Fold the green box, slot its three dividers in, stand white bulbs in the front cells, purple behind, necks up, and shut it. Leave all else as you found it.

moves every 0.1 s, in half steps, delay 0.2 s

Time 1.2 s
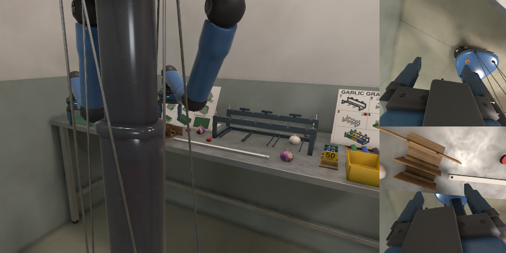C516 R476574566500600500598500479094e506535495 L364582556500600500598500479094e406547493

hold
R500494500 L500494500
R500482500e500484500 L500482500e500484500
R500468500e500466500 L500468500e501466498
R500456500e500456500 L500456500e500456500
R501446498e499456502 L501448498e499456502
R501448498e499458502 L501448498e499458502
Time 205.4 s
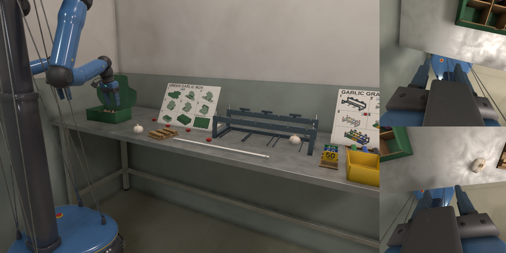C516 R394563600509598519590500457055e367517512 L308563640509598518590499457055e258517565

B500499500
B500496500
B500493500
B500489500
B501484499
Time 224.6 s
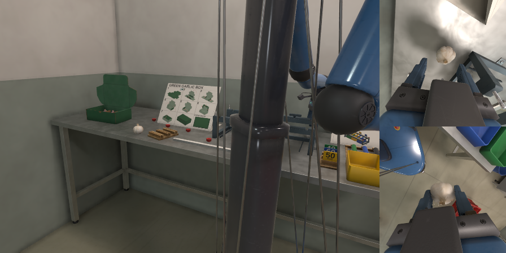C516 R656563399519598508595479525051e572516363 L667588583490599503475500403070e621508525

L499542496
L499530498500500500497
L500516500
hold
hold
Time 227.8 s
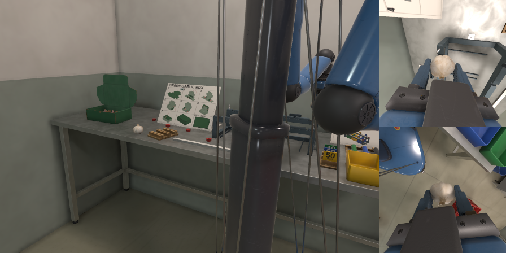C516 R656563399519598508595479525051e572516363 L654552546511597523434525429053e589526488

L471504383500528500500
L467506384500530500500
L462512386500532500500
L456520391499532502500
L448534397498532506500
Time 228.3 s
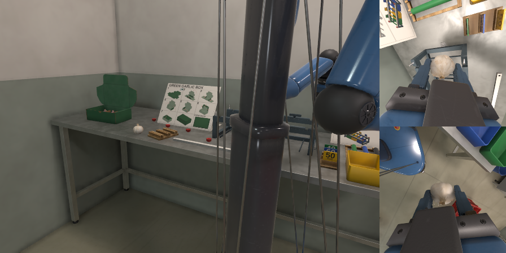C516 R656563399519598508595479525051e572516363 L647553518517596521419526447053e565525477

L443542409498532506500
L449540427498528506500
L459532444499522504500
L477518469499514502500
hold
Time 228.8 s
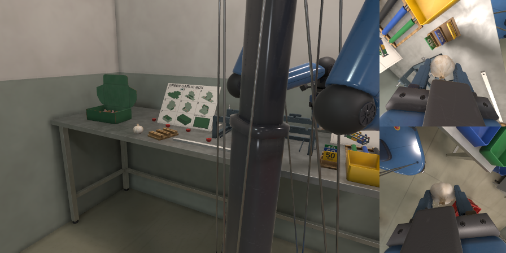C516 R656563399519598508595479525051e572516363 L633562494518597517407522472053e543517485

hold
hold
hold
hold
L498500499 B499501500
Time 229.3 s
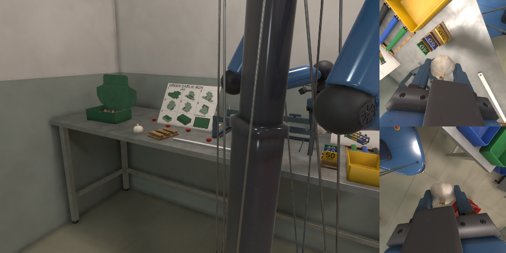C516 R656563399519598508595479525051e572516363 L632563491518597516405521476053e542517486

B498503502
B495505503
B492508505
B489511506
B487514508
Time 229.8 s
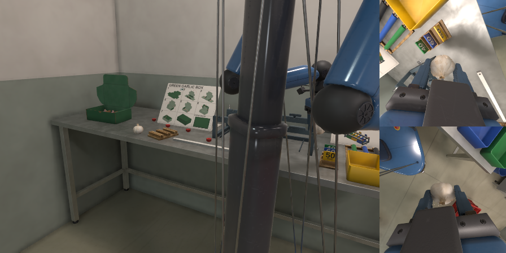C516 R654563401519598509594479526051e570516365 L629563493518597516406521475053e539517487

B484517510
B482519511
B480521512
B478524514
B475526516
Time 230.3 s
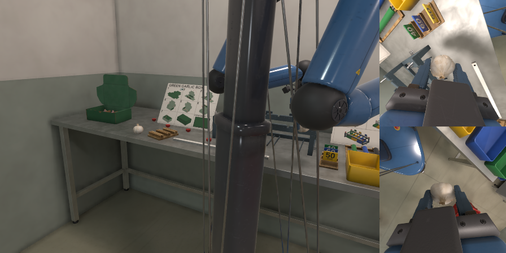C516 R644563411519598509593479529051e561516371 L615563502517597517407521471053e525517492

B473528516
B472529517
B470531518
B469532520
B468534520
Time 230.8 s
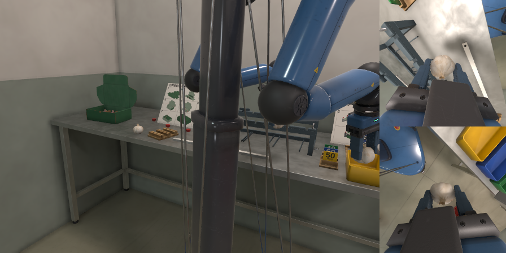C516 R626563426518598511591479535051e546516382 L591563515516597518409521465053e502517500

B467535521
B465535521
B465536521
B465537521
B465537522
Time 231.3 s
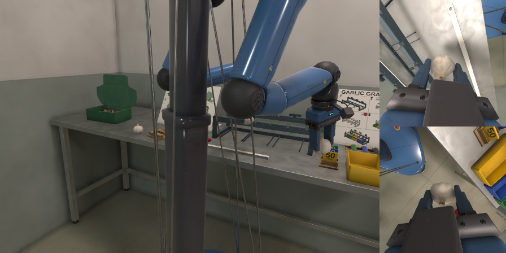C516 R603563444517598512588479543051e526516393 L561563529515597519412521458053e473517507

B464536522
B464536522
B465536521
B466535521
B467534520
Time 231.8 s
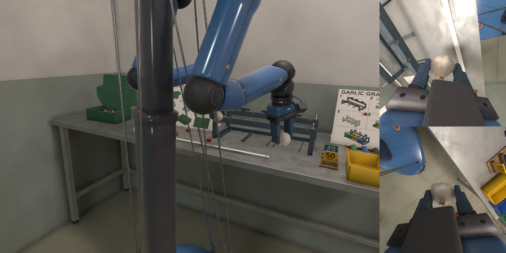C516 R576563460516598513584479550051e505516402 L527563542513597520416521451053e443517512

B468533520
B469532519
B471531518
B473529517
B474527516
